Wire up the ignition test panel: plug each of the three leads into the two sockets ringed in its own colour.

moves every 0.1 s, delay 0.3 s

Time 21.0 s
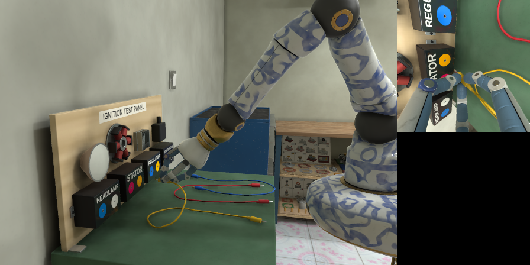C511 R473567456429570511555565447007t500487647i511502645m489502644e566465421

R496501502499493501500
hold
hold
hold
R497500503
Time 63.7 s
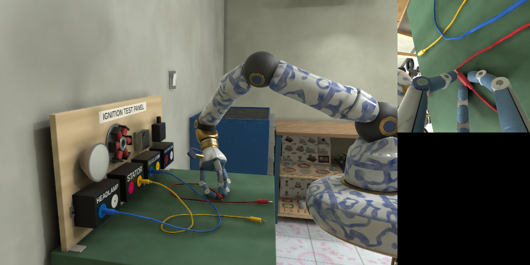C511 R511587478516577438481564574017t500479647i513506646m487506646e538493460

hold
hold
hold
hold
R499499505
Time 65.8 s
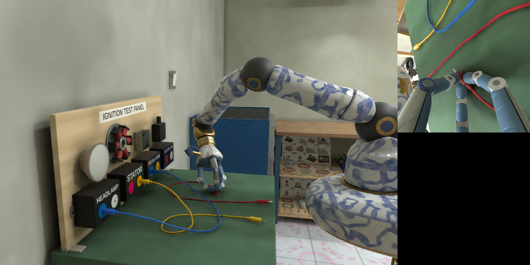C511 R509587487515577438482564574008t500485647i511502644m490501644e539497469

hold
hold
R500496500500504500500
R500491501500510500500
R500486502500514500500
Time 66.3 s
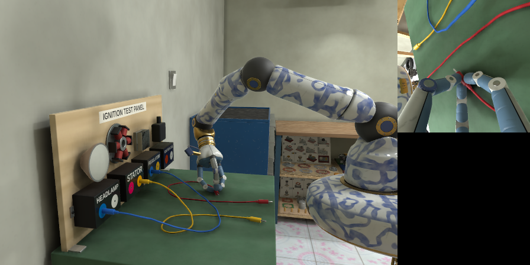C511 R509587487515577438482564574007t500487646i511503644m490502644e539497469

R500484503499517499500
R498483505499519499500
R497484507499519500500
R497485509499518500500
R496486510500518500500
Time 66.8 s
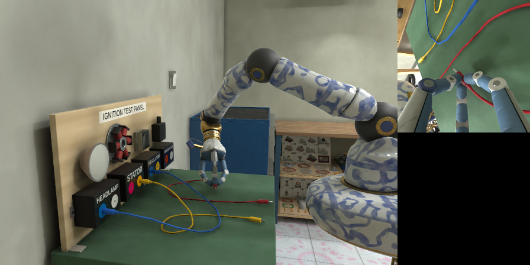C511 R508581488501576435500565576007t500487646i511503644m490502644e542490469

R494488511500519500500
R494489511499519500500
R493491512499518500500e505492497
R493491512500518500500
R492493512500519500500
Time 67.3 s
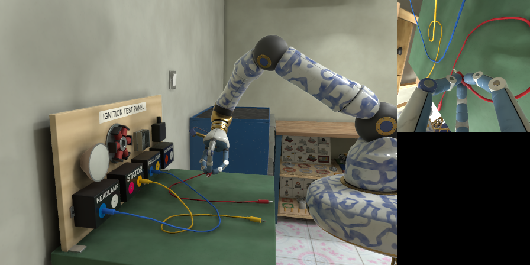C511 R505573493477575438526566571007t500487646i511503644m490502644e547482470

R492494513500519500500
R492495513500518500500
R491495513500518500500
R491496513500519500500
R490498513500519500500
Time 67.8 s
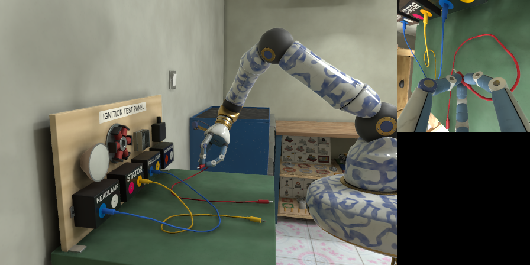C511 R501569501456575450549567556007t500487646i511503644m490502644e550477469

R490498512500519500500
R489498512500518500500
R489500512500519500500e499498490
R488500512500519501500
R488501511500519501500
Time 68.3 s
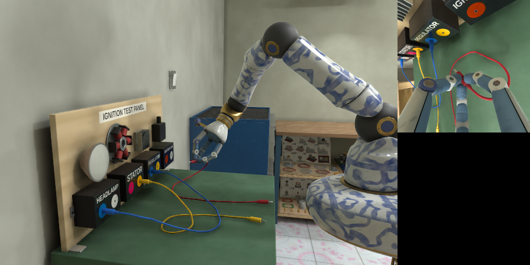C511 R495567508441574468565567535007t500487646i511503644m490502644e552474466

R488502510500519500500
R487502509501518500500
R486502508501518500500
R486503507500519500500
R487504505500519500500
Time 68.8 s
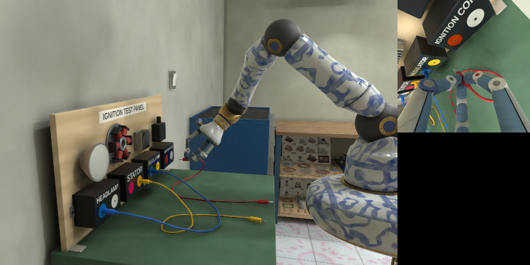C511 R488568515432573490572568510007t500487646i511503644m490502644e552473461

R490504503501516500500
R494503501501512500500
R497501500501507500500
hold
hold
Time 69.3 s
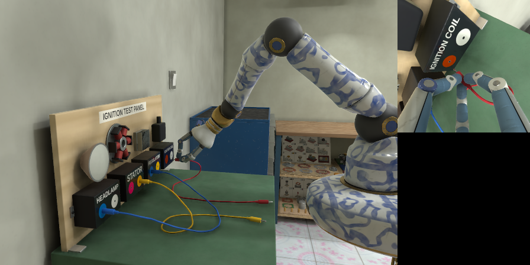C511 R481569519432572512571569487007t500487646i511503644m490502644e551473454

hold
R495499502500499499500
R491499503499498499500
R490500503499499499500
R492500502
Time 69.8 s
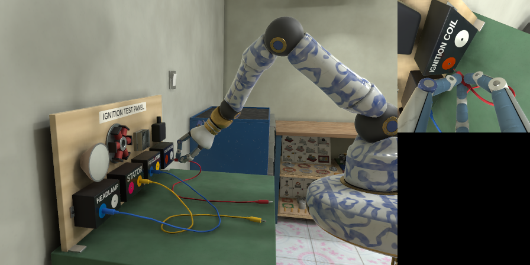C511 R480569519433572515571569484007t500487646i511503644m490502644e551473452

R493500502e495506499
R493500502
R492500502
R492500502
hold
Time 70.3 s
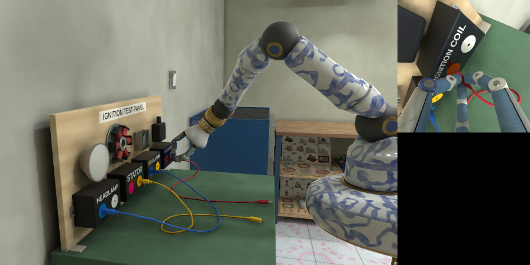C511 R476569520433573514572568485007t500488646i511503645m490502644e549475453

hold
R497500500
hold
R497500500500500501500t500498501i490496495m510497495
R499501500501500505500t500499500i496499498m503499498
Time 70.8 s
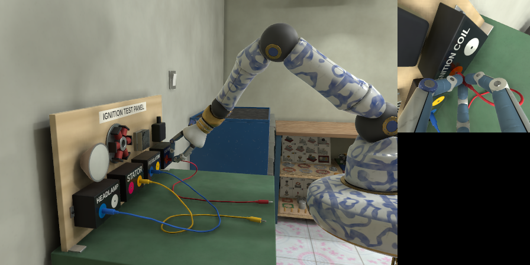C511 R474569521434573514572568485006t500489645i511505645m490504644e548477453

R501501500502500509500i501500500m499500500
R501502500503501513500t500499500i501501500m499501500
R502502500504501517500t500498500i501501500m499501500
R502503501504501518500i501501500m499501500
R502503501504501518500
R502503501505501518500
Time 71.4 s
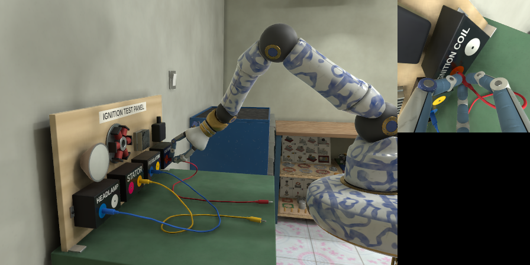C511 R474569520426565516563576486009t500488645i513506645m488504644e547477453

R502504502505501518500
R502504502504501518500
R502504502504501516500
R501503502503501510500m501502500
R501501501501501504500
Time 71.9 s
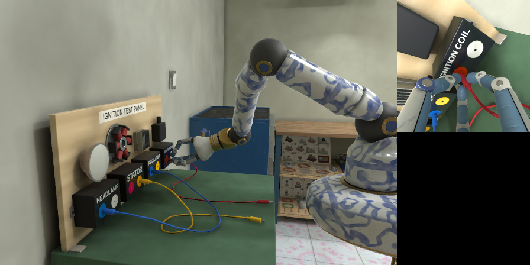C511 R475570520409536520535593492012t500486646i514506645m487504644e541487454

Rm502504500
hold
Rt500500501i500501501m498507503
R500503499t500503501i498500501
R500505498m498506502
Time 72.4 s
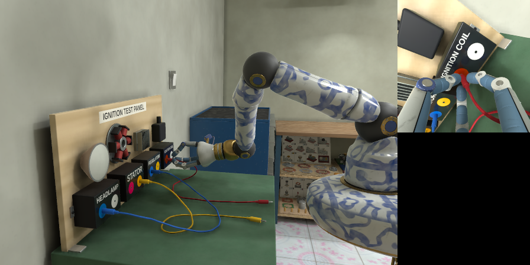C511 R475571520405521522521598495013t500486646i514506645m485504644e538494456

R499504498t500504501i496499501
R500502498t500499500i496498500m499500500
Rt500500499i496498500
R499500499t500500499i495497500
R499499499
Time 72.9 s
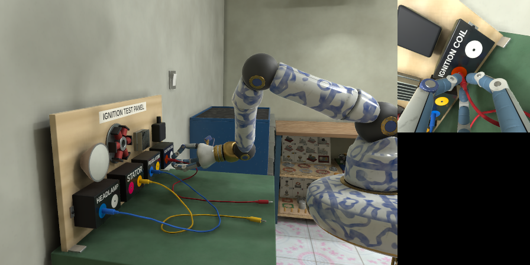C511 R475572520405521522520598495014t500488647i511507647m483510646e537495456

R499498499t500506497i494496496m506496497
R497498499t500516492i483490487m518489490
R495498500t500524485i473484475m528484480
R493499501t500524484i472483474m527485480
R490499501t500523485
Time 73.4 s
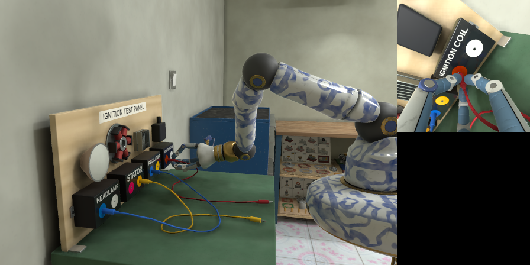C511 R475572520405521522521598495009t500488646i507505647m485509645e537495456

R487499502t500521486i474483476m526484480
R486500502t500521486
R487500501m526484481
R489501500
hold
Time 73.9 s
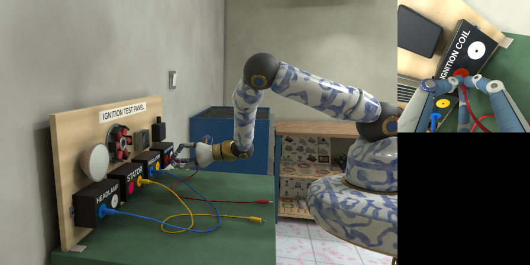C511 R474571520405521522521598495004t500492644i505505644m487508644e537495455

hold
R495501499
R498501498
R499501497
R500501497
hold
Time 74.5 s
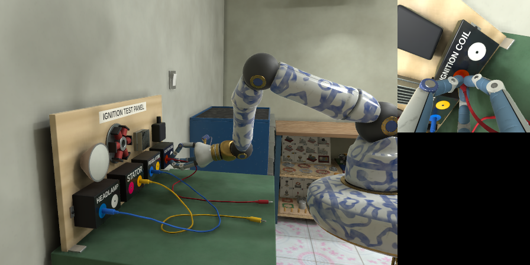C511 R473571520405521522521598495004t500491644i506504644m488508643e537495456

hold
Rt500516491i480488485m519489488
Rt500505497i494496496m506497497
Rt500499500i501500500m499500500
R499500497500500500500t500499500i501501500m499501500
R501497496500504499500t500499499i501501499m498501500
R504494494499509498500
R508491491499514497500
R512490488499517497500i496498498m501499500
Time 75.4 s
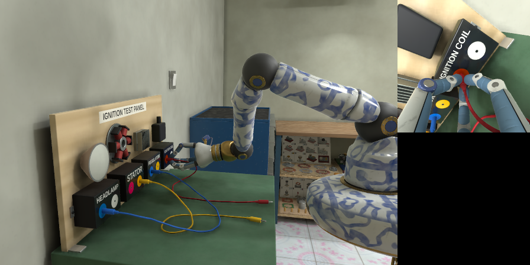C511 R473571520405521523520598495009t500488645i509505645m487508644e537495455

R513490485499518496500i495498497m502499499
R512492484499519496500i493498497m503498500
R511494484499520496500t500498501i499501499e515490457
R511496484498520496500t500496502i505503502m500500502e515500447
R512497484498519497500t500495502i507503502m498501502e515512438
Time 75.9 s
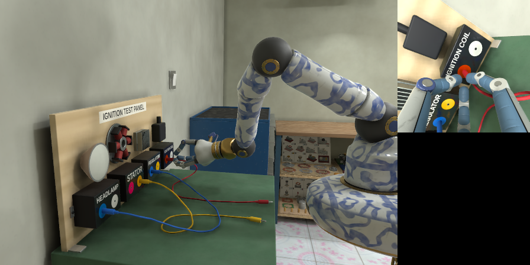C511 R478567515415526545523597488011t500488644i511506645m486508644e542485441

R512497484498519497500m497501502e517524434
R511497485498520497500i504501501e520538428
R510498485497521498500i502501501e522558427
R508498484497520498500e524581431
R507497482497519499500t500499500e525592446
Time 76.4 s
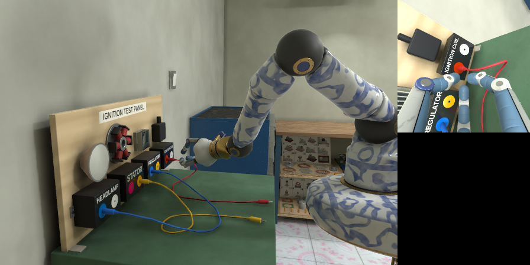C511 R485566507437533570523594476016t500483646i513508646m486508646e551487413

R507497482497519499500e521587466
R507498482497519499500e514570485
R507499482497519499500
R508500483496519499500
R508500483496519499500
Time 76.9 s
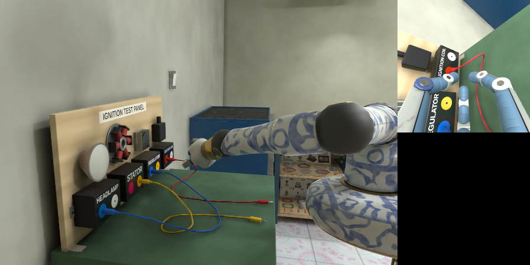C511 R490565498466540585515592463019t500482646i515509647m485508646e562524383

R508500483496519500500
R508500484496519500500e491506508
R508500484496520500500
R508501484496519500500
R508501484496519500500
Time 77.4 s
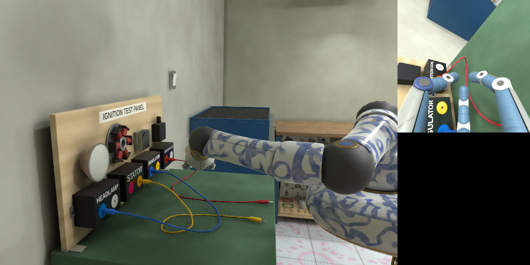C511 R495565488496546589501589454019t500482646i515509647m485508646e563538384

R508501484496519500500
R508501484496519501500e485495514
R508501484496519502500e486495514
R508501484496519502500e485493515
R509501484496519501500e487492514
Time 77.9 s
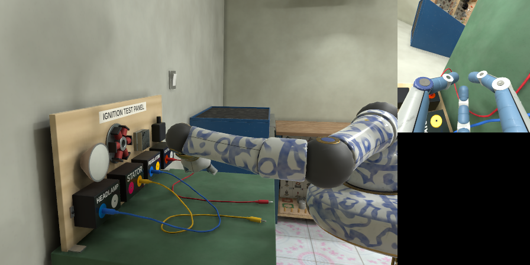C511 R501565479526552581484585451019t500482646i515509647m485508646e556537390

R509502484496519502500e487492514
R508502484496520502500e488492515
R508502484497520502500e489486514
R508503484497519503500e490480511
R509502484497519503500
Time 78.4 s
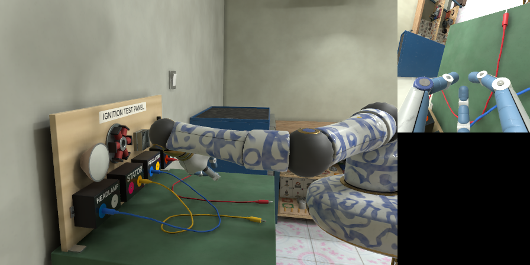C511 R506567470550558564464581454019t500482646i515509647m485508646e549534396

R509503484497519503500e493476511
R508503484497519503500e495471511
R509503484498519503500e496472511
R509504484498518504500e497475509
R509504484498518504500e499476508
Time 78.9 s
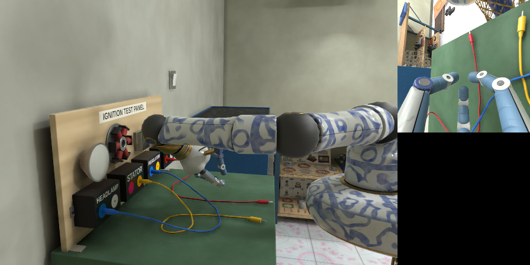C511 R511568460566564541446577467019t500482646i515509647m485508646e545524402

R509504484499519504500e499477509
R509504485499519504500e501475509
R509505485499518504500e502475509
R509506485499518503500e503476509
R509507485500519503500e503482506
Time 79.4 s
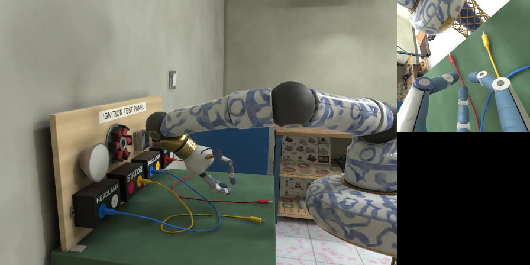C511 R516571451571569515432572487019t500482646i515509647m485508646e544511407

R509507487500519504500
R507508490500518504500
R505508494500515503500
R503506497501511502500
R502503499501506502500
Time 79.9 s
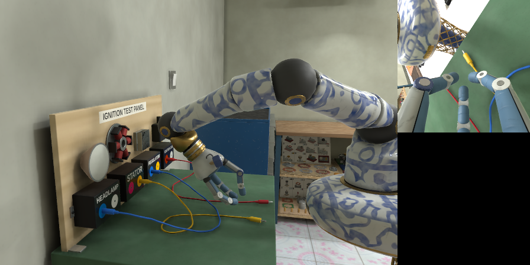C511 R521575442566574490427567512019t500482646i515509647m485508646e545500410

R501501500500502501500
hold
hold
R510506496500502500500t500501500i498499499m501499500
R519512491500503500500t500506498i492495496m507496497e508500487
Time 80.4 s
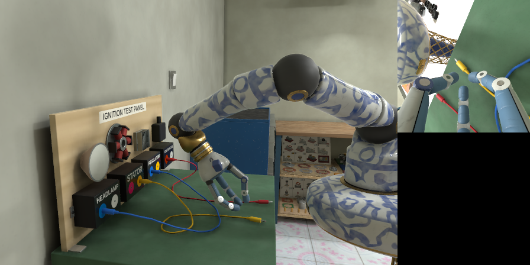C511 R523578440561577479427564525019t500482646i515509647m485508646e546498410

R520514491500503500500t500502499i497498498m502499499e507502487
R515514494500503500500t500506497i491495496m508496496
R508512497t500498501i504502502m497502502
R502509499t500498502
R500505500i505504503m496504503
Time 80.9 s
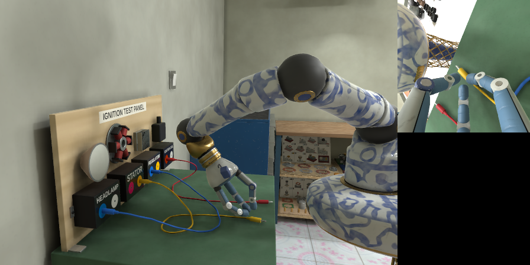C511 R529582437560577477428564527010t500486645i511506644m489506645e548498406

Ri503503502m496505503
hold
Ri503504502m497505502
Rt500503500i490495498m511496497
Ri485493491m515493491
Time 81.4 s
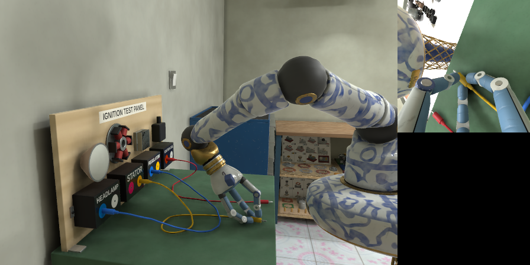C511 R531586437560577476429564528014t500484647i513506645m487505646e548500406

Ri486493491m515494491
Ri487496492m513497493
Ri489499494m511500495
R500500500t500502499
hold
hold
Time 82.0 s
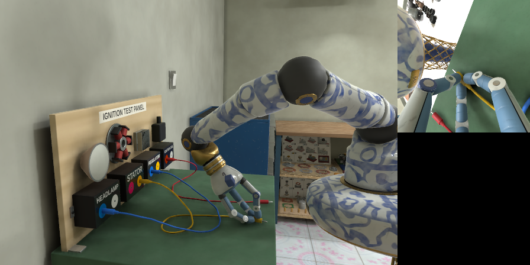C511 R531586436560577476429564528008t500486647i511502644m489501644e548500406

hold
hold
Rt500500501i484495490m516496490
hold
Rm516496491
Rt500501499i485496491m515497492
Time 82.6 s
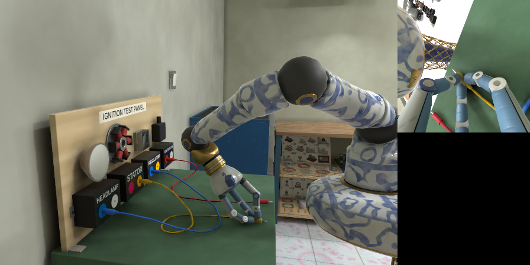C511 R531586436560577476429564528008t500487647i511503644m489502644e548500406

Rt500501498m515498492
Rt500501497
hold
hold
Rt500501502
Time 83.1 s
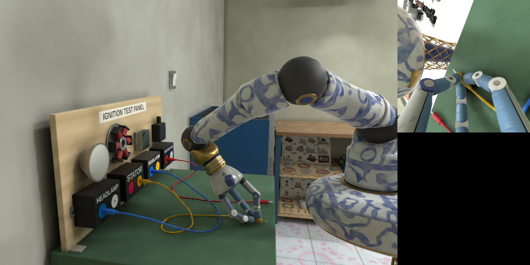C511 R531586436560577476429564528007t500486647i511502644m490501643e548500406

Rt500503503
Rt500504503
Rt500505501
R500500500t500504499
R499496500500496500500t500503497
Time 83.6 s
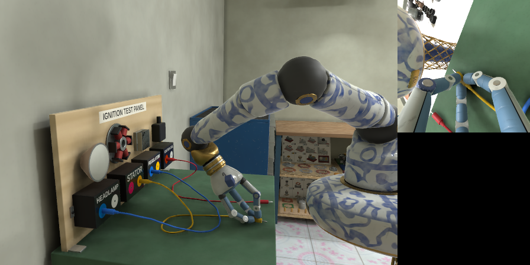C511 R531586436560577476429564528007t500486647i511502643m490501643e548500406

R499492501500490500500
R497487502500485500500t500499498
R495484505500482500500t500498497e506497493
R493485507500481500500t500498497
R493487508500480500500t500499497
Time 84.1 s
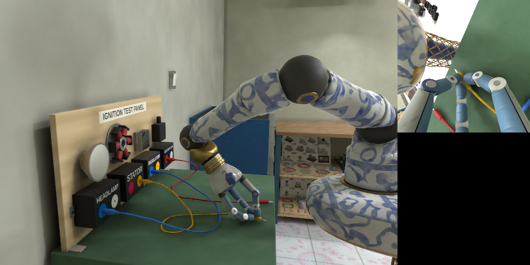C511 R531584437562576480427565523006t500487648i510502644m490501643e549499405

R492487510500480499500t500501499
R491489511500481499500t500502501
R490491512500481500500
R490491512500480500500e504500495
R490492512500480500500
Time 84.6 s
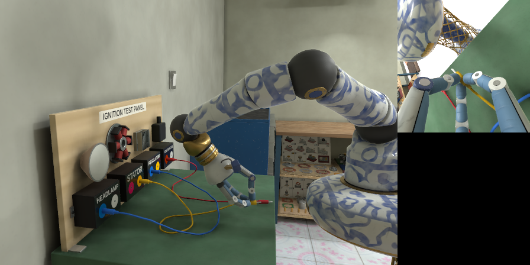C511 R527576441565576503424565496008t500485644i510502643m490501643e552497403

R490493513501480500500
R490494514501481500500
R490495513501481500500
R489495513500480500500
R489495513500480500500e507497494
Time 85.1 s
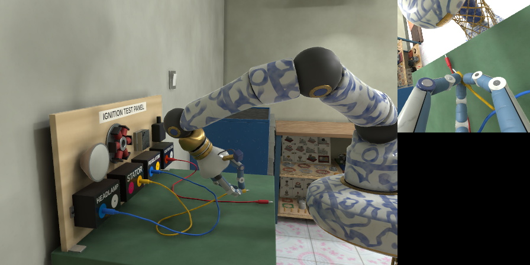C511 R521571449559576526431565469007t500486646i510502643m490501643e554495401

R490496513501481500500
R490496513501481500500
R490496514501480500500
R490497514501480500500
R489497513501481500500
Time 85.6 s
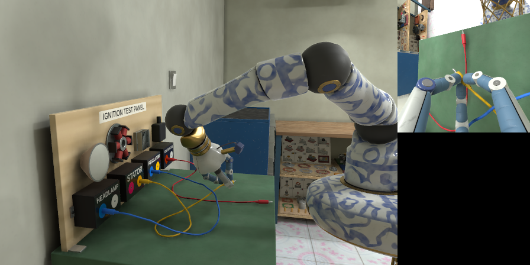C511 R515569457546575546447566446007t500486646i510502643m490501643e557493399

R489497514500481500500e509493496
R490498514500480500500
R490498514501480501500
R489498514501480501500
R489498514500481500500
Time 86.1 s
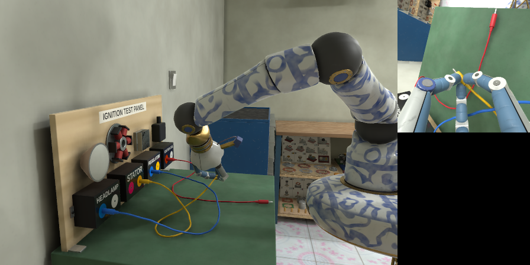C511 R509567465527575560470566431007t500486646i510502643m490501643e561489398

R489498513500481500500
R489498513501481501500
R490499514501480501500
R490499514500480501500
R489499514500481501500
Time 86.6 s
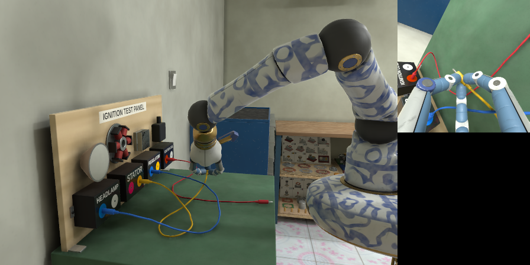C511 R502566473503575566497566425007t500486646i510502643m490501643e565483399

R489499514501481501500
R489500514501480501500
R488500513500480500500
R488500513500481500500
R488500514500481501500
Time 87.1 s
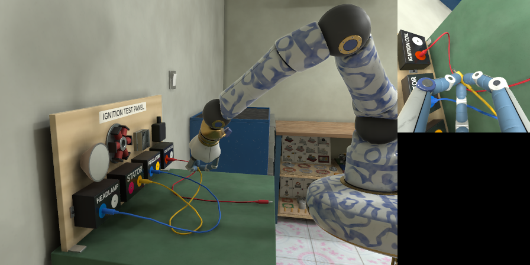C511 R495566481478574564524567430007t500486646i510502643m490501643e566475405

R488500514500481501500
R488501514500481501500
R487501513500480501500
R487501513499480501500
R487502513499481501500
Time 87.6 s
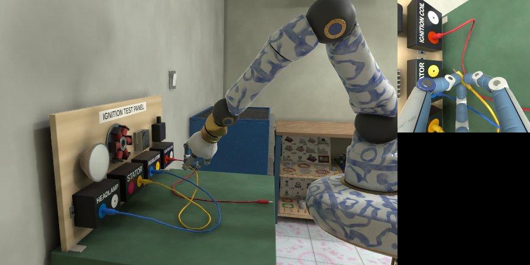C511 R488567488457574552548568444007t500486646i510502643m490501643e564468418

R486502512500481501500e498492552
R487503509500480501500e500494554
R488502509499480501500e502497551
R490502506499483501500e503500542
R493502503499488501500e503501531
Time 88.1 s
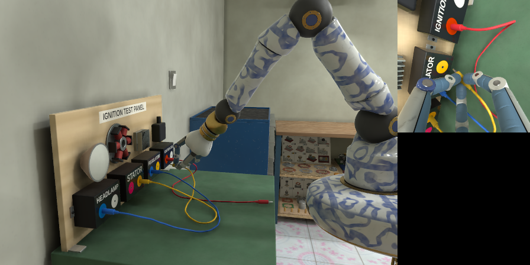C511 R480568495441573533564568465007t500486646i510502643m490501643e562463442

R497501502499493500500e502501518
hold
hold
hold
R497502498
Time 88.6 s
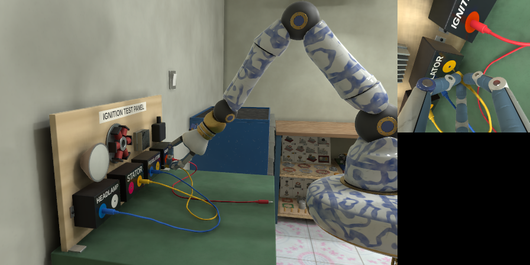C511 R475569498433573516571569483007t500486646i510502643m490501643e563462460

R493504497500500501500
R492503498
R493500501
R493499502
R493500502
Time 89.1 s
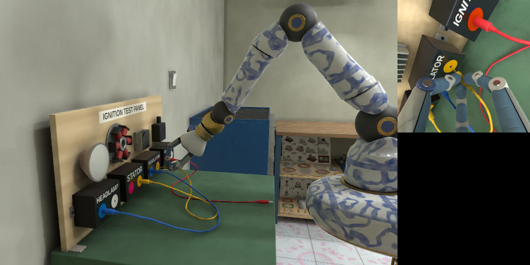C511 R473571497433572516570569483007t500486646i510502643m490501643e561463460

R493500502t500501501
R492500502
R493500501t500500503i485495491
hold
Rt500498503i485494491
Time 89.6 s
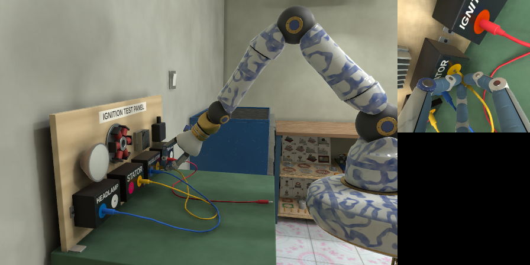C511 R470570498433572516570569483006t500487646i510503643m490502643e560465461

R496502501500499500500t500497501m515496491
hold
hold
R499502500501500504500t500499500i489495494m512497494
R501502500502500509500i496498498m504499498
